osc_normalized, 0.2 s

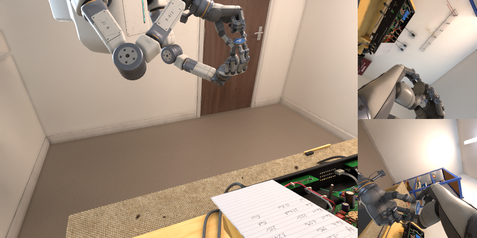R 486 25 406, 59 -7 -80, 52 79 32, 20, tips 17 23 124, 18 70 125, 7 45 63, -10 43 56, -22 42 51. L 487 28 393, 2 -31 95, -68 69 24, 31, tips 16 -23 124, 25 -69 125, 6 -70 126, -10 -43 56, -22 -42 51. Camera 632 -696 533, -39 76 -51, 89 45 -1

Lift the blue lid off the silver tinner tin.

[-0.001, -0.004, 0.013, -0.071, 0.037, 0.020, 0.91, 0.000, 0.000, 0.000, 0.000, 0.000, 0.000, 0.000, 0.000, 0.000, 0.000, 0.000, 0.000, 0.000, 0.000, 0.000, 0.000, 0.000, 0.000, 0.000, 0.000, 0.000, 0.66, 0.000, 0.000, 0.000, 0.000, 0.000, 0.000, 0.000, 0.000, 0.000, 0.000, 0.000, 0.000, 0.000, 0.000, 0.000]
